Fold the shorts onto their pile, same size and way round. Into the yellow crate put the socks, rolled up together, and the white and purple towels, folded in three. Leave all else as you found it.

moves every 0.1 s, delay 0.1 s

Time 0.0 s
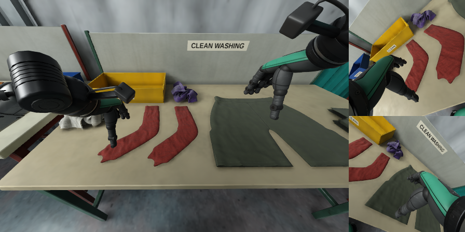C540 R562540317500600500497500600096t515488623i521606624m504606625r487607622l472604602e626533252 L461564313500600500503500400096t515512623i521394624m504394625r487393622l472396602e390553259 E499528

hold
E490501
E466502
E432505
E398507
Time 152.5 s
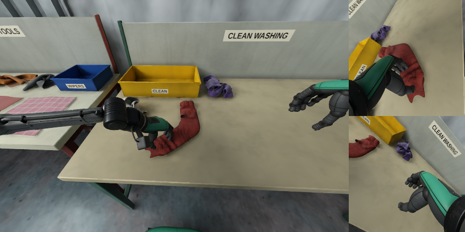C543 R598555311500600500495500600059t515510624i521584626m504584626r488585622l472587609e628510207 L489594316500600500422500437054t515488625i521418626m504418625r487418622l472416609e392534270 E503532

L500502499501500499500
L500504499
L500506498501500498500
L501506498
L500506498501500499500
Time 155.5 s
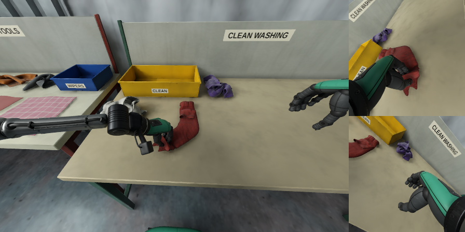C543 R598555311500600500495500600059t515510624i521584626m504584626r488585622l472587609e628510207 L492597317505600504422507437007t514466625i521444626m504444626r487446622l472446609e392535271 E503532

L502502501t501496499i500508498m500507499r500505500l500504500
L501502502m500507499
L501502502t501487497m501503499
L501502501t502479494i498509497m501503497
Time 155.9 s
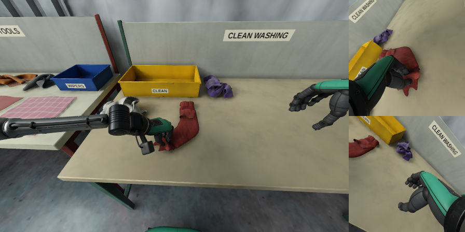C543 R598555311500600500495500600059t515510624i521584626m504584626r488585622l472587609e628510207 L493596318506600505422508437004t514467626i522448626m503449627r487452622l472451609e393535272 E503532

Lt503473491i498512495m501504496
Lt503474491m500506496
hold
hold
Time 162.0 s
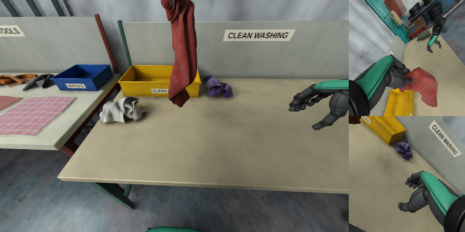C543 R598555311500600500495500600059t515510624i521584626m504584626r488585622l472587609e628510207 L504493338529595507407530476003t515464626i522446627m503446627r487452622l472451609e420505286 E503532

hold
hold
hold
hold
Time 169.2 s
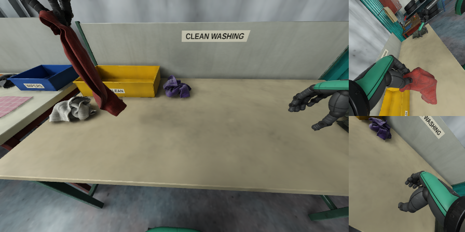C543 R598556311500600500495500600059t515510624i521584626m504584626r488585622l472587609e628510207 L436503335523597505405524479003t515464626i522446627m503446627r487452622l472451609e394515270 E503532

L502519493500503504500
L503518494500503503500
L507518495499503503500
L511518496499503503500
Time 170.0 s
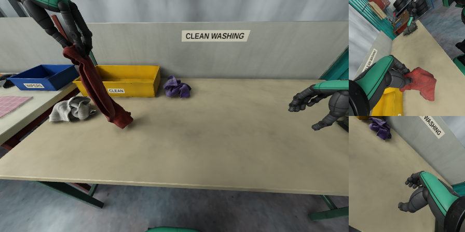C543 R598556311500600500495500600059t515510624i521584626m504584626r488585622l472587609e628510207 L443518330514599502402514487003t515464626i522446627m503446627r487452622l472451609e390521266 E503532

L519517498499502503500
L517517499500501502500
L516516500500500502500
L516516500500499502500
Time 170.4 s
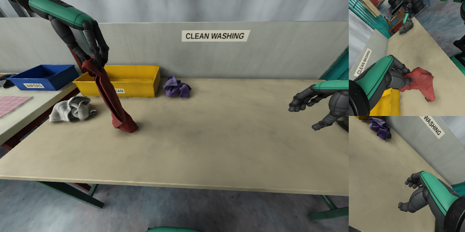C543 R598556311500600500495500600059t515510624i521584626m504584626r488585622l472587609e628510207 L451525330509600501401509489003t516464626i522446627m503446626r487452622l472451609e390523267 E503532

L517516500500498503500
L517516501
L517516502499499502500
L516517502499498502500
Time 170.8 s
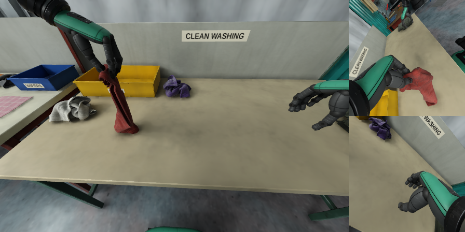C543 R598556311500600500495500600059t515510624i521584626m504584626r488585622l472587609e628510207 L457532330506600501401506487003t515464626i522446627m503446626r487452622l472451609e391524269 E503532

L516516502500498503500
L516515502500498503500e503499503
L517515503
L517515503500498502500
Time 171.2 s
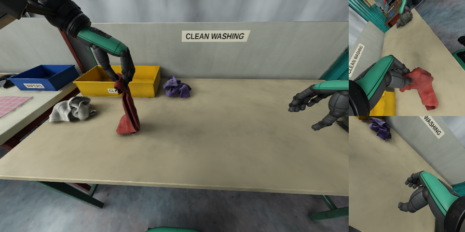C543 R598556311500600500495500600059t515510624i521584626m504584626r488585622l472587609e628510207 L464539332502600500401502485003t515464626i522446627m503446626r487452622l472451609e393525271 E503532

L517517503500498503500
L517516503500498503500
L518515503500499502500
L516514503500499502500
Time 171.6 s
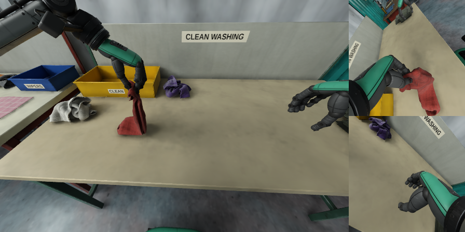C543 R598556311500600500495500600059t515510624i521584626m504584626r488585622l472587609e628510207 L471546333498600499402498482003t515464626i522446627m503446626r487452622l472451609e395526274 E503532

L510509502
hold
hold
L500499499
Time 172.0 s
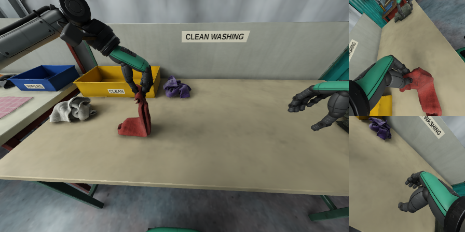C543 R598556311500600500495500600059t515510624i521584626m504584626r488585622l472587609e628510207 L474549334496600499402496482003t515464626i522446627m503446626r487452622l472451609e397527276 E503532

L501500500500499500500
L506505501500499501500
L513511502500498502500
L517515503499497502500
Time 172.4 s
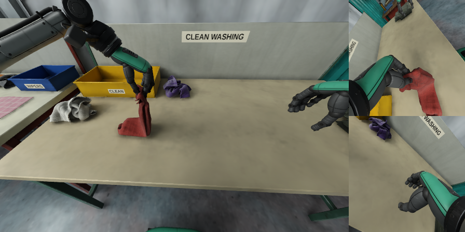C543 R598556311500600500495500600059t515510624i521584626m504584626r488585622l472587609e628510207 L476550334496600499402496481003t515464626i522446627m503446626r487452622l472451609e398527277 E503532

L517516504499496502500
L517515504499496502500
L517515504500496503500e511498509
L517515504500496503500e510498508
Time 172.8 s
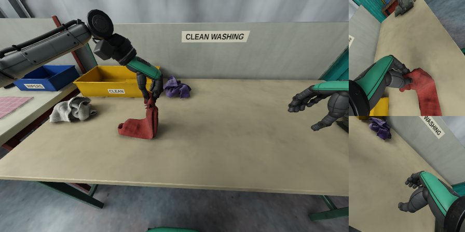C543 R598556311500600500495500600059t515510624i521584626m504584626r488585622l472587609e628510207 L483557336493600497403492476003t515464626i522446627m503446626r487452622l472451609e402528280 E503532

L517515504500496502500e510499508
L517515505499496502500
L517515505499496502500
L517514505500496502500
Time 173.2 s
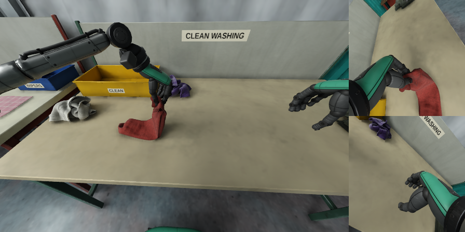C543 R598555311500600500495500600059t515510624i521584626m504584626r488585622l472587609e628510207 L490562338489599496405488470003t515464626i522446627m503446626r487452622l472451609e406527284 E503532

L517515505500496502500
L518514505500496502500
L518514506499496502500
L518514506499496502500
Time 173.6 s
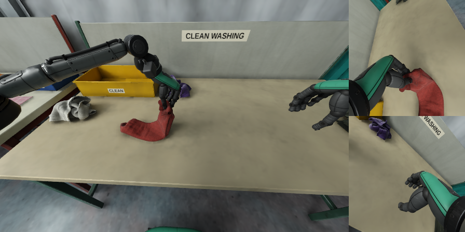C543 R598555311500600500495500600059t515510624i521584626m504584626r488585622l472587609e628510207 L497569340486599494407485465003t515464626i522446626m503446626r487452622l472451609e412528288 E503532

L517514506500495503500
L518513506500496503500
L518512506500496502500
L518512506500496501500
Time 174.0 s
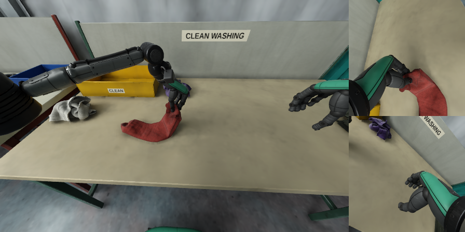C543 R598555311500600500495500600059t515510624i521584626m504584626r488585622l472587609e628510207 L504574343483598492410481460003t515464626i522447626m503446626r487452622l472451609e420529291 E503532

L518512506500496501500
L518512506499496502500
L519512507499496501500e521500506
L519511507500496501500
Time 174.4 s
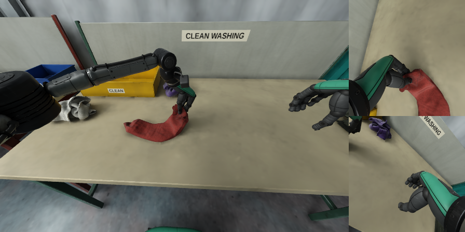C543 R598555311500600500495500600059t515510624i521584626m504584626r488585622l472587609e628510207 L511579345481598490413479455003t515464626i522447626m503446626r487452622l472451609e428531294 E503532

L519510507500497501500
L519511507500497501500
L519511508500496501500
L519510508500496501500
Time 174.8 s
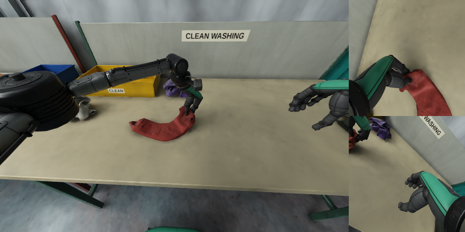C543 R598555311500600500495500600059t515510624i521584626m504584626r488585622l472587609e628510207 L519584348481597488416477451003t514464626i522447626m503446626r487452622l472451609e437531296 E503532

L520509508500497501500
L518509508500497501500
L516508507500497500500
L513506506500497500500
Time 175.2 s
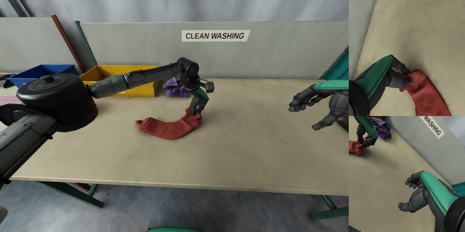C543 R598555311500600500495500600059t515510624i521584626m504584626r488585622l472587609e628510207 L526588352480597487419476447003t514464626i522447626m503446626r487452622l472451609e447533297 E503532

L510504504
L505502502
hold
L500499500
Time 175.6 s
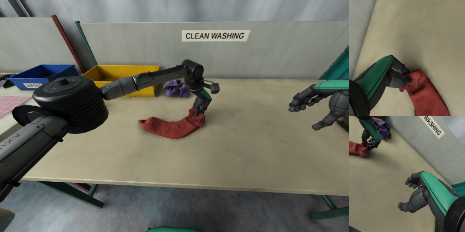C543 R598555311500600500495500600059t515510624i521584626m504584626r488585622l472587609e628510207 L530590353480597486420476446003t514464626i522447626m503446626r487452622l472451609e453534297 E503532

hold
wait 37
L501501501500499500500
L503503502
L505506503501499499500
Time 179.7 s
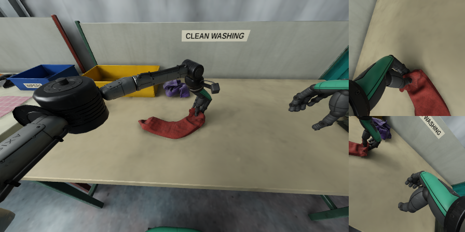C543 R598555311500600500495500600059t515510624i521584626m504584626r488585622l472587609e628510207 L530590354480597486420476445003t514464626i522447626m503446626r487452622l472451609e453534297 E503532

L505507504501499498500
L505506503502499498500
L505504503502499497500
L502502501504499495500
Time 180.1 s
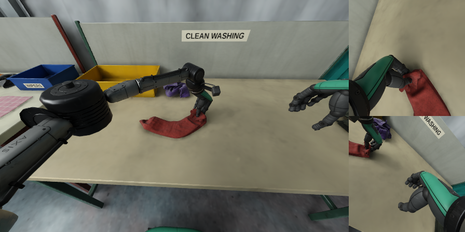C543 R598555311500600500495500600059t515510624i521584626m504584626r488585622l472587609e628510207 L532593355482598488420479444003t514464626i522447626m503446626r487452622l472451609e454536297 E503532

L499501500505499492500e479501501
L497499498506500490500
L497498498507500490500
L497499497507500490500
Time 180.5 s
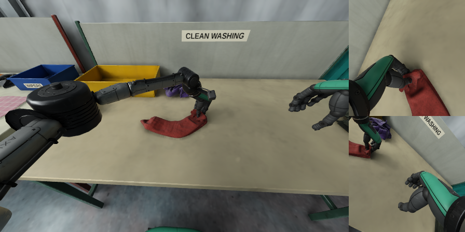C543 R598555311500600500495500600059t515510624i521584626m504584626r488585622l472587609e628510207 L533593355494600495419492442003t514464626i522447626m503446626r487452622l472451609e448537297 E503532

L497499497507500490500
L496499497507500489500
L496499497507500489500
L495499497507500490500
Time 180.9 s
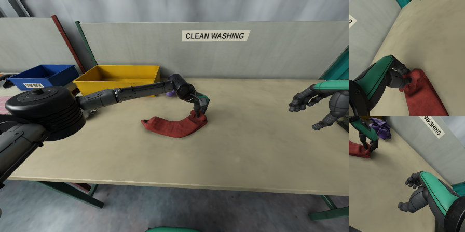C543 R598555311500600500495500600059t515510624i521584626m504584626r488585622l472587609e628510207 L532593355508600506419510442003t514464626i522446626m503446627r487452622l472451609e437539296 E503532

L496499497507500490500
L496500497507500490500
L496501496506500490500
L495500496506500489500
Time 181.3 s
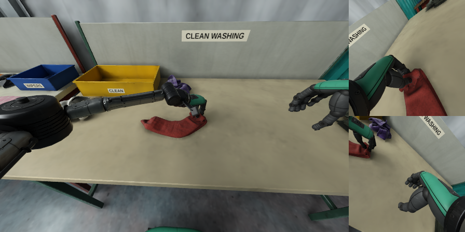C543 R598555311500600500495500600059t515510624i521584626m504584626r488585622l472587609e628510207 L531593354521596516421527444002t514464626i522446626m503446627r487452622l472451609e428543294 E503532

L494500496507500489500
L494501496507500490500
L494501495507500490500
L493501496507500490500
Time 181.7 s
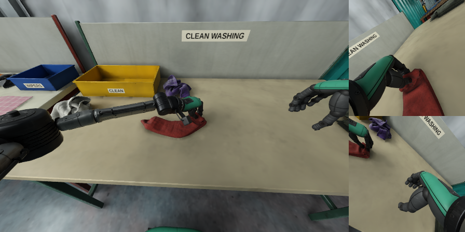C543 R598555311500600500495500600059t515510624i521584626m504584626r488585622l472587609e628510207 L529593353535590525426543447002t514463626i522446627m503446627r487452622l472451609e421549290 E503532

L493502495507500489500
L494502495506500490500
L494502496506500491500
L495500497505500493500
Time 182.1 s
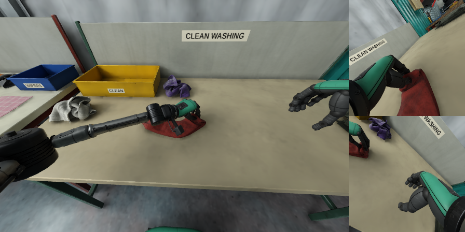C543 R598555311500600500495500600059t515510624i521584626m504584626r488585622l472587609e628510207 L527593351547582533433557452002t514463626i522446627m503446627r487452622l472451609e415559284 E503532

L496501498503500495500
L498500499
L499500500501500499500
hold
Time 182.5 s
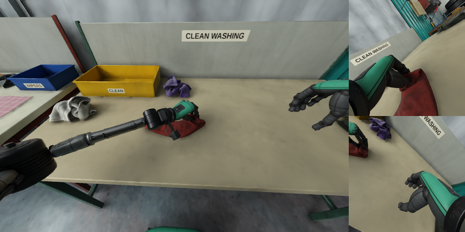C543 R598555311500600500495500600059t515510624i521584626m504584626r488585622l472587609e628510207 L525593350551578536437563455002t514463626i522446627m503446627r487452622l472451609e413565280 E503532

hold
L496497496498500503500
L492496493496500506500t502482494i499509497m501504497r500497500l499496501
L491495493495500508500t501499498i499494500m501493499r499486501l498488502
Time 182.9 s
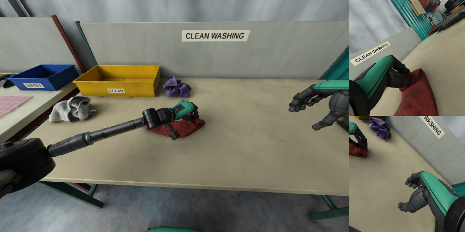C543 R598555311500600500495500600059t515510624i521584626m504584626r488585622l472587609e628510207 L524593349550579535435561454002t514463626i522446627m503446627r487452622l472451609e413564279 E503532

L492498494494500508500t501514499i499483499m501487499r500478500l499476501e494473508
L494499496494500508500t501518499i499481499m500482499r500478499l499478500
L495500497495500508500t501519499i500483498m500485499r501486499l502486498
L497501497495500508500t500509499i500492499m500492499r501493499l502493498
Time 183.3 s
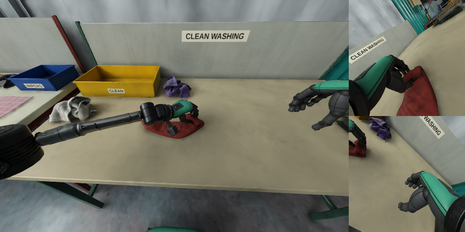C543 R598556311500600500495500600059t515510624i521584626m504584626r488585622l472587609e628510207 L521592347541587529430550449031t515476625i521430626m504430626r487430622l471428610e410554282 E503532

L497501497495500507500t500503500i500498500m500498500
L497501498495500507500
L497501498494500508500r500499500
L499500499494500508500t500499500
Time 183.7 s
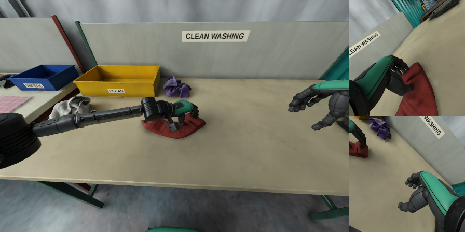C543 R598556311500600500495500600059t515510624i521584626m504584626r488585622l472587609e628510207 L519593346531592523425539446041t515482624i521425626m504425625r488426621l473423609e411548285 E503532

L499500499495501508500e508484508
L500500500495501508500
L499500500495500508500
L500499500495500507500
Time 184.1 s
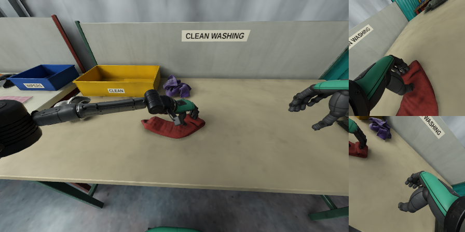C543 R598555311500600500495500600059t515510624i521584626m504584626r488585622l472587609e628510207 L519593345521597515421526444041t515481624i521425626m504426625r488425621l473423609e414542288 E503532

L500499500495500507500
L500498501495500508500
L501499500495500507500
L501499500497500505500
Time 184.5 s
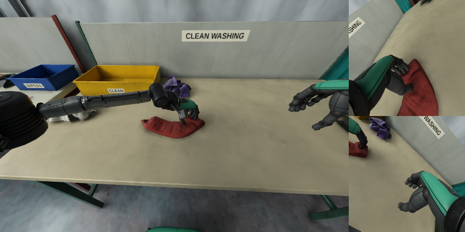C543 R598555311500600500495500600059t515510624i521584626m504584626r488585622l472587609e628510207 L518593345511599508419513443041t515481624i521425626m504426625r488425621l473423609e418539290 E503532

L500499500
hold
hold
L501498500499500501500t500498500i500502500m500502500r500502500l500502500
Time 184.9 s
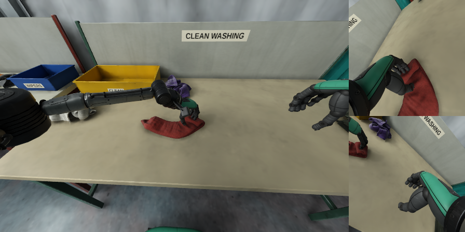C543 R598555311500600500495500600059t515510624i521584626m504584626r488585622l472587609e628510207 L518593345508600506419510442041t515481624i521425626m504426625r488425621l473423609e420537291 E503532

L502496500498500503500t500497500i500503500m500501500r500506500l500506500
L503493501497500505500t500491499i500505499m500503499r500506500l500506500
L504491502496500507500t500499500i500502500m500501500r500502500l500502500
L505492503495500508500i500499500r500497500l500497500e519487507
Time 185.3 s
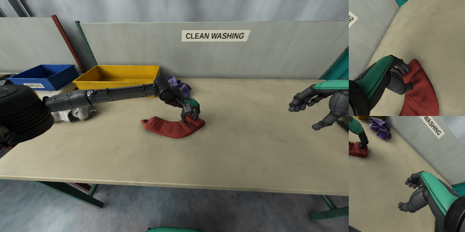C543 R598555311500600500495500600059t515510624i521584626m504584626r488585622l472587609e628510207 L519591345503600502419504442032t515476624i521429625m504428625r488431621l473429609e422536292 E503532

L506494503494500508500
L507496504495500507500i500499500
L508498504497500505500
L509500506498500503500
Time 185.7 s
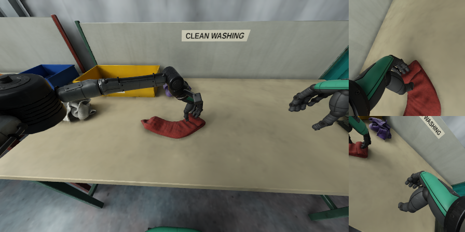C543 R598555311500600500495500600059t515510624i521584626m504584626r488585622l472587609e628510207 L521589346493600495419491442036t515478624i521428625m504428625r488427621l472425609e430532295 E503532

L510502507498500502500
L510503507498500503500
L509503506498500503500
L508503506497500505500
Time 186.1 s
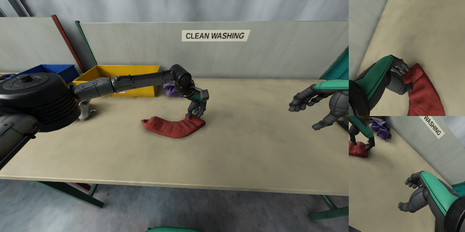C543 R598555311500600500495500600059t515510624i521584626m504584626r488585622l472587609e628510207 L525590349489599492419486443036t515478624i521428625m504428625r488427621l472425609e438532296 E503532

L507505506496500507500
L507507504495500508500
L505508503495500508500
L503508502496500507500
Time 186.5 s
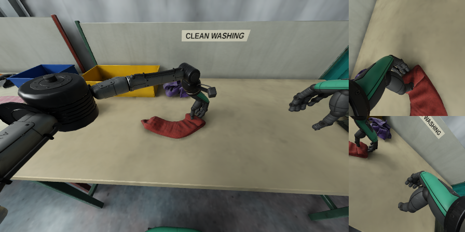C543 R598555311500600500495500600059t515510624i521584626m504584626r488585622l472587609e628510207 L528592351480597485421475444036t515478624i521428625m504428625r488427621l472425609e448533297 E503532

L501508500497500505500
L499507499
L499505500
L499502500500500501500
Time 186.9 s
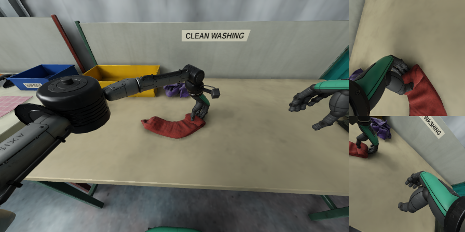C543 R598555311500600500495500600059t515510624i521584626m504584626r488585622l472587609e628510207 L528595351474595481423468445036t515478624i521428625m504428625r488427621l472425609e454534297 E503532

hold
hold
hold
L499500499499500501500t500498500i500503500m500503500r500503500l500503500
L498500499499500502500t500495500i500505500m500505500r500505500l500506500
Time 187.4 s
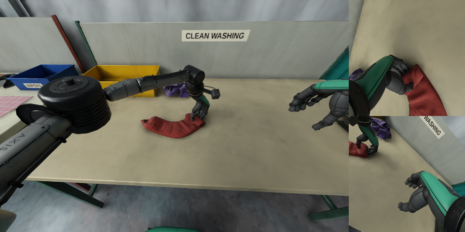C543 R598555311500600500495500600059t515510624i521584626m504584626r488585622l472587609e628510207 L528596351473595481423467445036t515478624i521428625m504428625r488427621l472425609e455534297 E503532

L498500499498500502500i500505500m500505500
L498499499498500503500t500496500i500505500m500505500r500505500l500505500
L499499498498500503500t500497500i500505500m500505500r500505500l500505500
L499499498498500503500t500497500i500505500m500505500r500505500l500505500
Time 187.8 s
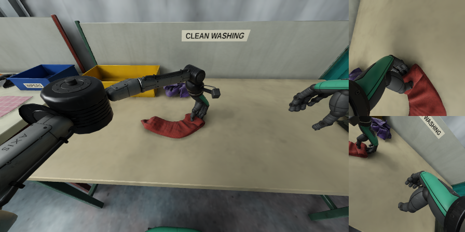C543 R598555311500600500495500600059t515510624i521584626m504584626r488585622l472587609e628510207 L527596350471593479424464446026t515474624i521433625m504433625r488432621l472431609e456534297 E503532

L498500499498500503500t500496500i500505500m500505500r500505500l500505500
L498500499498500503500i500505500m500505500r500505500l500504500
L498500499498500503500t499496500i500505500m500505500r500505500l500504500
L499500498498500503500t499496500i500506500m500506500r500505500l500504500
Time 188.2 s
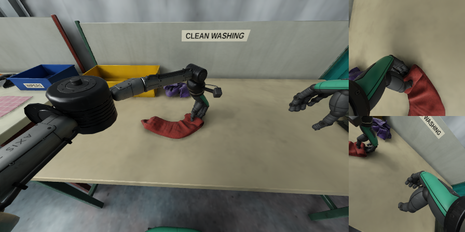C543 R598555311500600500495500600059t515510624i521584626m504584626r488585622l472587609e628510207 L526595350467591476426459447016t516470624i521439626m504439626r488439622l472437609e459534297 E503532

L498500498t500495500i500506500m500506500r500505500l500504500
L498499498499500502500t500495500i500507500m500506500r500505500l500504500
L498499499498500503500t500494500i500507499m500506499r500505500l500505500
L499499499498500503500t500492499i500509498m500507499r500505500l500505500
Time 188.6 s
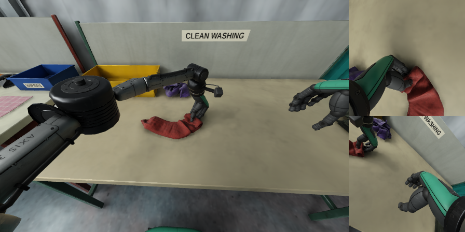C543 R598555311500600500495500600059t515510624i521584626m504584626r488585622l472587609e628510207 L525595349464590474427456448009t515468625i521444627m504445626r488445622l472442609e461534296 E503532

L499500499499500502500t500496499m500507499r500505500l501505500e505504499
Lt501491498i499506498m500503498r500506500l501506500
Lt501485496i499508497m500504497
Lt502480495i499509497m500505497
